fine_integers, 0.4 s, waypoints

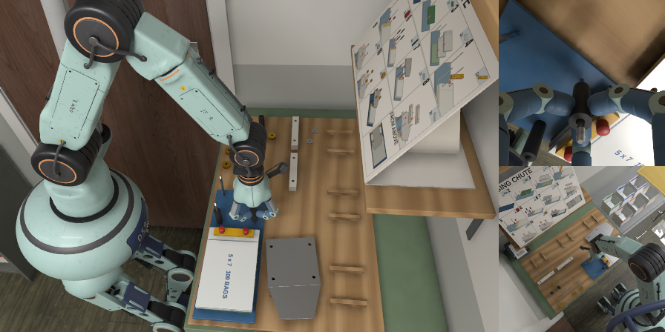R 378 -1 67, -1 0 -100, 17 -99 0, 13, tips 0 -15 132, 13 7 132, -12 6 132. Base. Camera 482 -574 932, -12 64 -76, 99 11 -6
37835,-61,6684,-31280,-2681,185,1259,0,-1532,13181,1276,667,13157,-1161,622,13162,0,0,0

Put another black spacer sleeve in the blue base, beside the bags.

37821,-60,4820,-31281,-2681,170,1543,0,-1758,13184,1483,776,13167,-1378,779,13171,0,-4,-1
